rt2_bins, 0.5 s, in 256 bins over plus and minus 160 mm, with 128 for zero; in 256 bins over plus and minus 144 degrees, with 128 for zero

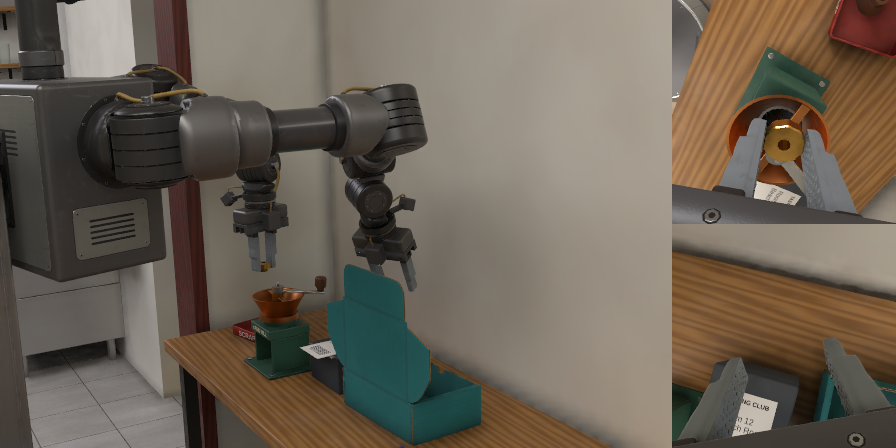R 668 -134 198, 41 9 -91, 20 -98 0, 60. L 554 136 216, 0 0 -100, 100 1 0, 29. Base. Camera -558 -1293 664, 67 72 -20, 73 -68 -4

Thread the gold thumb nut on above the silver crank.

0 128 128 128 128 128 128 115 130 100 126 128 128 142 253 128 128 128
